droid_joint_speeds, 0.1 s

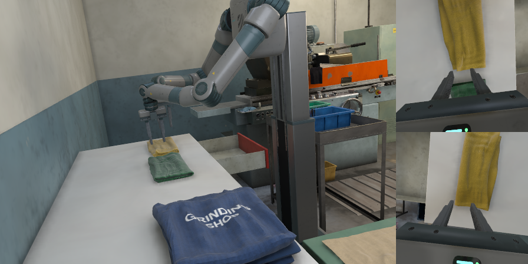R joints 16 44 -27 104 -127 94 -61, 498 -354 920, 0 12 -99, 100 0 0, 53. L joints 40 -2 -53 72 36 -95 142, 575 -86 906, -4 -11 -99, -100 1 4, 52. Torso joints 941. Base. Camera 683 1445 1287, -20 -95 -23, -97 23 -11

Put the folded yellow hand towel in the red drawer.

[0.35, -0.22, -0.13, -0.61, -0.07, -0.09, -0.28, 0.59, 0.02, -0.09, -0.02, -0.20, -0.03, 0.12, -0.04, 0.59, 0.003, 0.000, 0.000, 0.00]
